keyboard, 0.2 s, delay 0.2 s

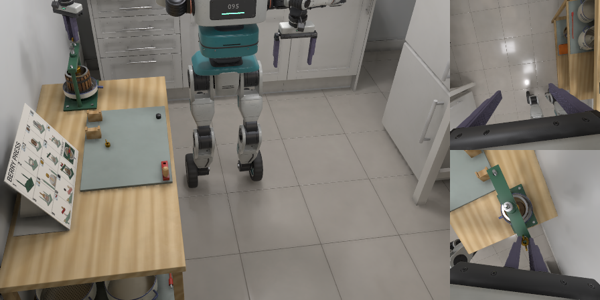R -675 1099 2025, 0 100 0, -92 0 40, 18. L 284 1019 1702, 0 100 0, -99 0 -16, 128. Base. Camera 1354, 1 66 75, 100 -1 0

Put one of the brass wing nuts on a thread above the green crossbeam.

R> f4 x11
